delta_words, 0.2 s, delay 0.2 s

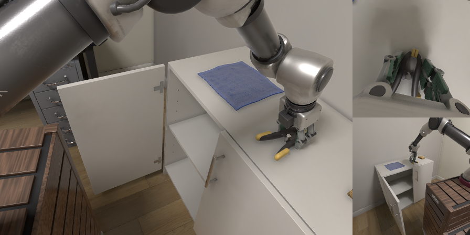R 367 477 455, 36 92 18, 45 0 -90, 51. Camera 1303, 4 69 72, 100 -6 0

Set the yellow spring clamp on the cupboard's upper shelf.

R right 1 up 4 near 1 tipaway 0 close 10
